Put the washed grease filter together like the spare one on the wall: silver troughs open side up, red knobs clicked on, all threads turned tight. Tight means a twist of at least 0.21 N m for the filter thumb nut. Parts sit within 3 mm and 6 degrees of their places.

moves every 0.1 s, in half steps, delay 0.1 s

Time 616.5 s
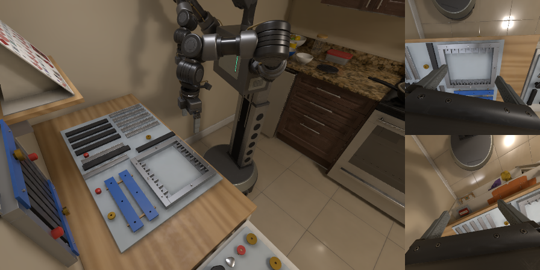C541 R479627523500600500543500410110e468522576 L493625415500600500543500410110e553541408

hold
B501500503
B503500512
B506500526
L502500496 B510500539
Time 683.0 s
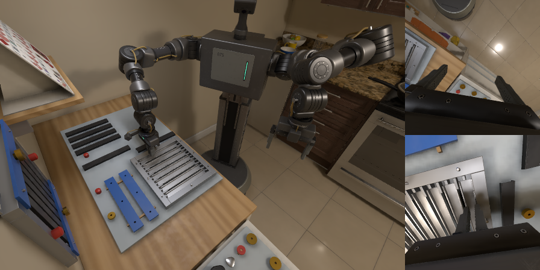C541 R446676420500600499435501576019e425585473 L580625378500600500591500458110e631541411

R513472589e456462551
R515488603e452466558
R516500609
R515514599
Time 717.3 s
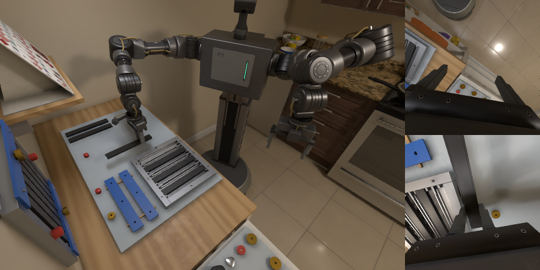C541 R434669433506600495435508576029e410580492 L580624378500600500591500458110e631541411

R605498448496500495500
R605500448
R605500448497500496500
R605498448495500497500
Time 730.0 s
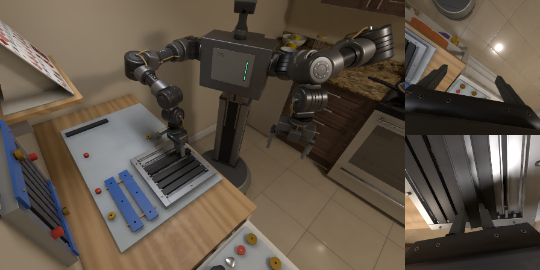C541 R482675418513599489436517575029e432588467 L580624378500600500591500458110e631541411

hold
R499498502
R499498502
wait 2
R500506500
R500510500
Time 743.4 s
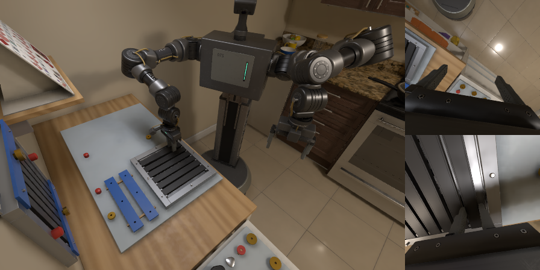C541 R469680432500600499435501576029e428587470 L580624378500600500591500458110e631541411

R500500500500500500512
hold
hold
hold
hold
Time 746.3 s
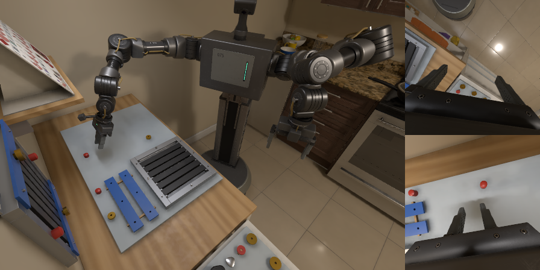C541 R381669422467590472435500576034e407581497 L580624378500600500591500458110e631541411

R416530491491500509500
R445538493493500508500
R472540494
R493530496
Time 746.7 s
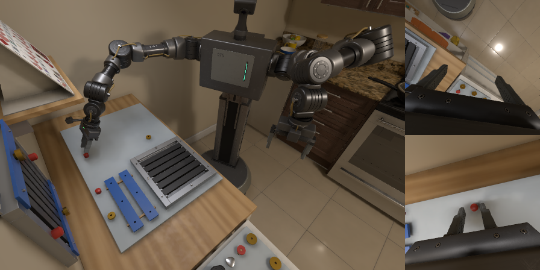C541 R366675420463587468435500576034e406587497 L580624378500600500591500458110e631541411

R501516498497500501500
hold
hold
hold
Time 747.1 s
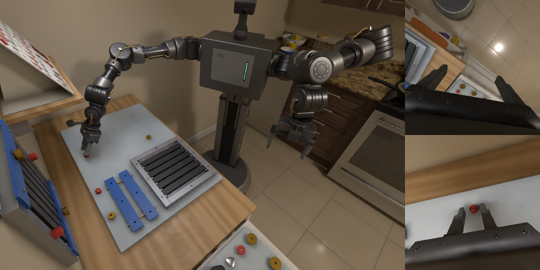C541 R366678420462587467435500576034e406590496 L580624378500600500591500458110e631541411

R500510500
R500520500
R499528502
R500526500
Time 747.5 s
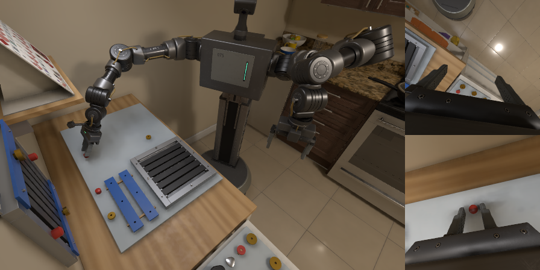C541 R366680420462587467435500576034e406592496 L580624378500600500591500458110e631541411

R500518500
R500510500
R500504500
hold
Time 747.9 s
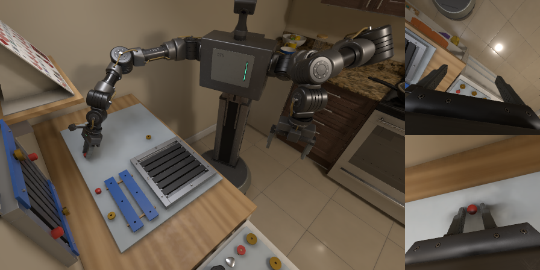C541 R365684420462587467435500576034e407594495 L580624378500600500591500458110e631541411

hold
R500500500500500500477
hold
hold
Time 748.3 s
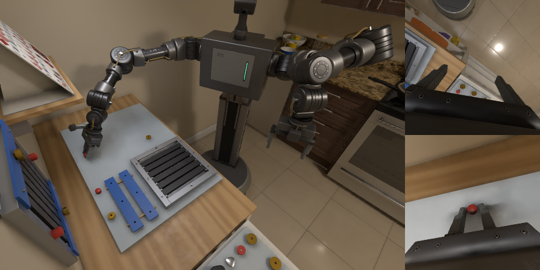C541 R365684420462587467435500576024e407594495 L580624378500600500591500458110e631541411

hold
R500496500
R500480500
R502460501
R514440503500496500500
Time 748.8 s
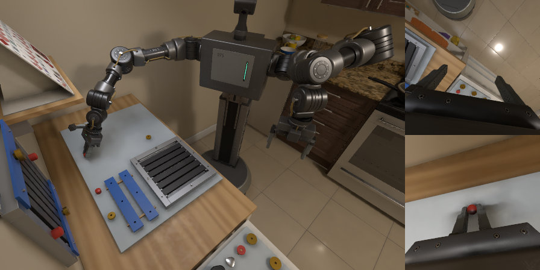C541 R365683420462587467435500576021e407594496 L580624378500600500591500458110e631541411

R533434506500492500500
R561438508500484500500
R587456511502478501500
R607474512501472498500
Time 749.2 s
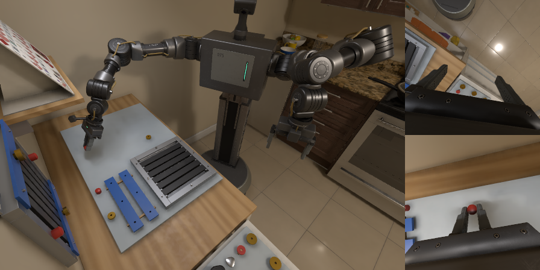C541 R372671421464586465431500572021e404585501 L580624378500600500591500458110e631541411

R615490514501468498500
R621498516501466498500
R621500516500466500500
R622500514501468498500e501488503
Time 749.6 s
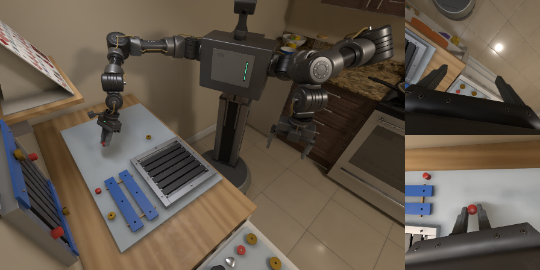C541 R394667424472586459417500556021e402581507 L580624378500600500591500458110e631541411

R621502516501468498500e505490491
R621502516501468498500e507490488
R621502516500468500500
R621502516500468500500
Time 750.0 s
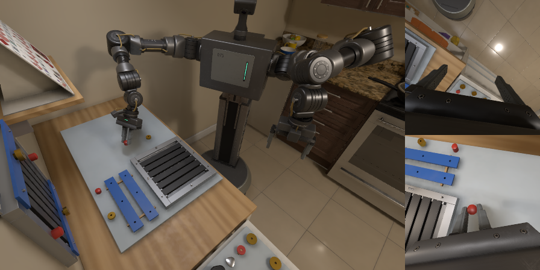C541 R419667427482587453407500536021e402579507 L580625378500600500591500458110e631542411

R618506516501468498500
R606514514501470498500
R586522513500476500500
R557528508500486500500
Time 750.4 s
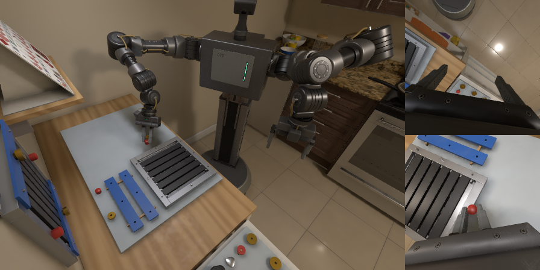C541 R442668430492587451401500515021e405580500 L580624378500600500591500458110e631542411

R529530505501492498500
R508520502
hold
hold
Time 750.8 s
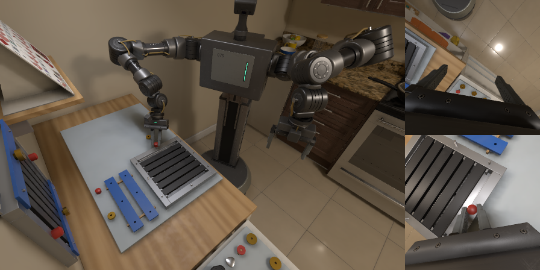C541 R450674431496587451400500507021e406584496 L580625378500600500591500458110e631542411

R500500500
hold
R500502500
R500506500
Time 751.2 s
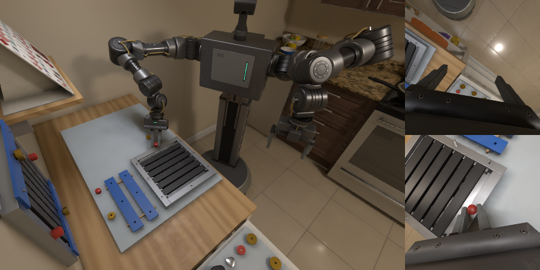C541 R450674431496587451400500508021e406584497 L580624378500600500591500458110e631542411

R499508502e501500498
R500510500
R500512500
R500518500
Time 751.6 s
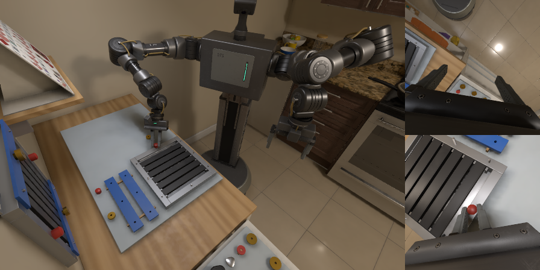C541 R450675431496587451400500508021e407584496 L580624378500600500591500458110e631541411

R499522502
R500528500500500500500
R501522498
R500524500
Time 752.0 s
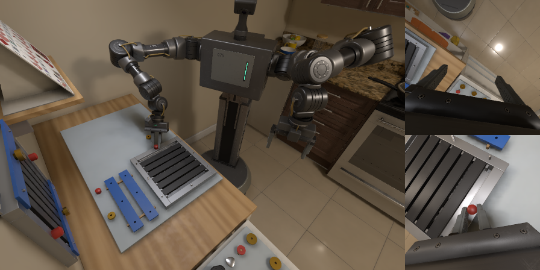C541 R450678431496586450400500508021e406587496 L580624378500600500591500458110e631542411

R500526500
hold
hold
hold
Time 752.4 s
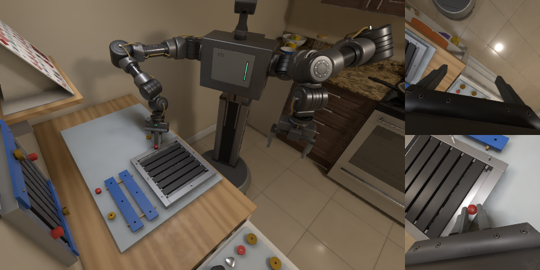C541 R450678431495585448400499508021e406588497 L581624378500600500591500458110e631541411

hold
R500516500
R500506500
R500500500
R500496500
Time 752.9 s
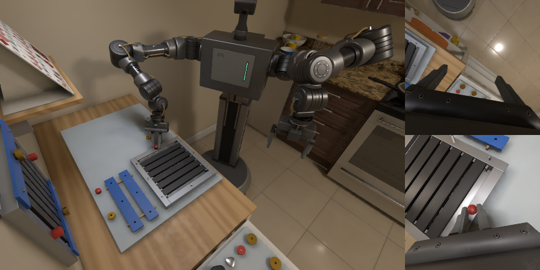C541 R450678431496586449400500508021e406588497 L580624378500600500591500458110e631542411

R501494498
hold
hold
hold
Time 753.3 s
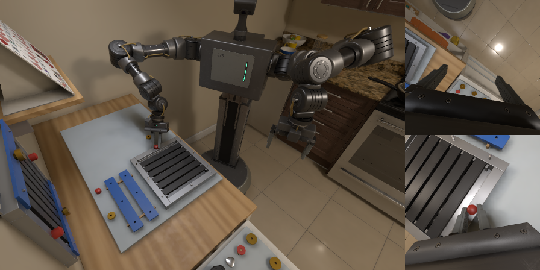C541 R450678431496587450400500508021e406587496 L580624378500600500591500458110e631542411

R501494498500500500513
hold
hold
R501498503
R501490503
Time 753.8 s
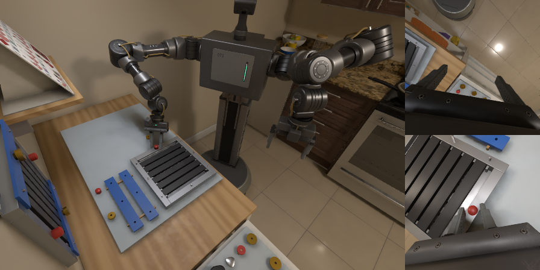C541 R450677431496587450400500508034e407586496 L580624378500600500591500458110e631541411

R499470502
R500454500
R499450502e502460505
R499462502e503466504
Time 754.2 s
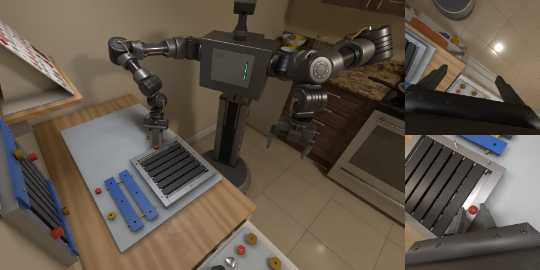C541 R450672431496587450400500508034e406583497 L580624378500600500591500458110e631541411

R500480500
hold
R500502500
hold
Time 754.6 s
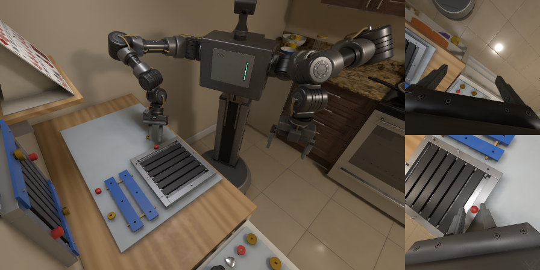C541 R450667431496587450400500508034e407578497 L580624378500600500591500458110e631541411

hold
hold
hold
hold
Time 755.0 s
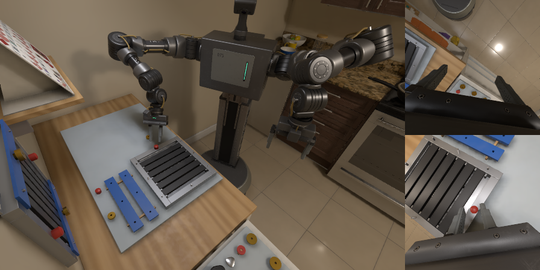C541 R450667431496587450400500508034e407578497 L580624378500600500591500458110e631541411

R499500502
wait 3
B501500504
B504500516
B509500534
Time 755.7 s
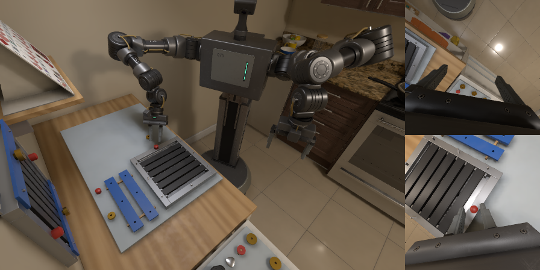C541 R450667431496587450400500507034e407578497 L580624378500600500591500459110e631541411

R505500496 L504502497 B513501551
B516501563
R506500494 L506502497 B517501568
R503500499 L504500500 B517501568
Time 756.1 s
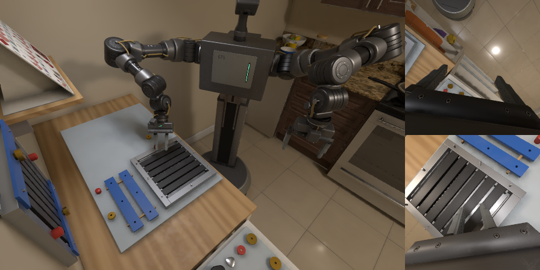C541 R462667414503587450400500494034e411578473 L598624378500600500596500471110e645541418

B516501563
B513501552
B509501537
R497500501 L497500501 B505500519
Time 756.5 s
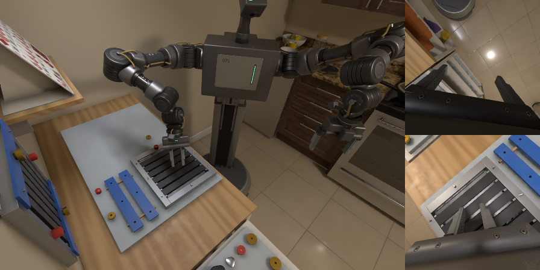C541 R483667392512587452403500477034e422578441 L624625382500600500599500489110e662542430

R495498504 L495498502
hold
hold
R498500499
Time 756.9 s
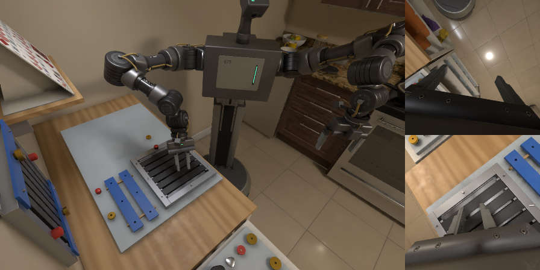C541 R487667389513587452404500473034e424578436 L628624383500600500600500492110e664542432

hold
hold
hold
R499500502
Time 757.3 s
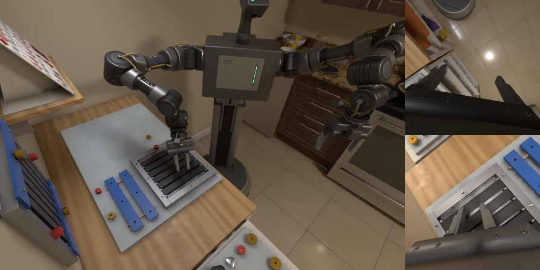C541 R487667389513587452404500473034e424578436 L628625383500600500600500492110e664542432

hold
hold
R489500494502514501518
R473502490506528501500
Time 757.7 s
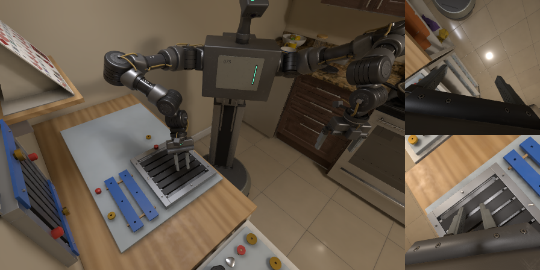C541 R487667389513587452404500473034e424578436 L628624383500600500600500492110e664542432

R455502482509548500500
R441504479512564499500
R431504476514576499500
R426504476517582498500e538484475
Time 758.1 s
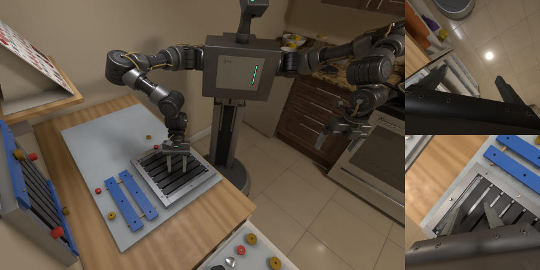C541 R479668386499589455400501503052e428576434 L628624383500600500600500492110e664542432

R425504475516586495500
R426504476515586494500
R428504477514584491500
R431504476510584490500
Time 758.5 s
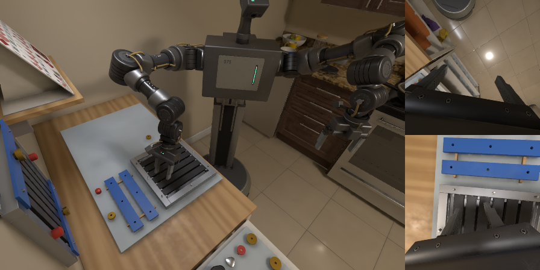C541 R464669381481594472419500558052e433575430 L628625383500600500600500492110e664542432

R431504476509584487500
R434504475508584486500e516508488
R434504475506586485500e518504487
R436502472501586485500e516512488
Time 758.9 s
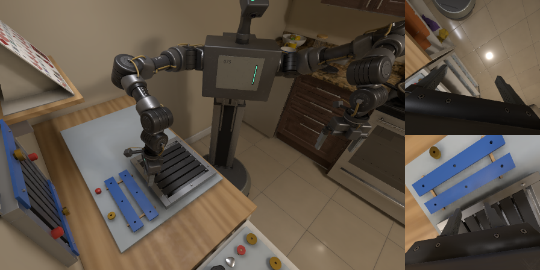C541 R451670377478597490459500591052e435578428 L628624383500600500600500492110e664542432

R436504472499586486500
R436504472497584485500
R437506470494584485500
R437508470493582487500
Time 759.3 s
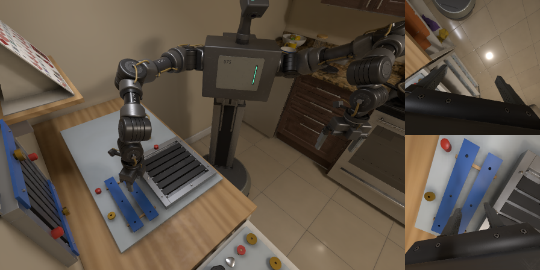C541 R437671370489599503525500597052e438582426 L628624383500600500600500492110e664542432

R445514472492572489500
R453520474493560492500e536540479
R468526483493540496500e524534490
R482526490496520500500e515528494
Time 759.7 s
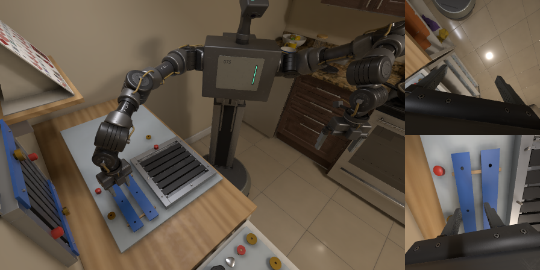C541 R427673366499600502566499575052e444591422 L628624383500600500600500492110e664542432

R492518498498508499500e507516499
hold
R499498497
hold
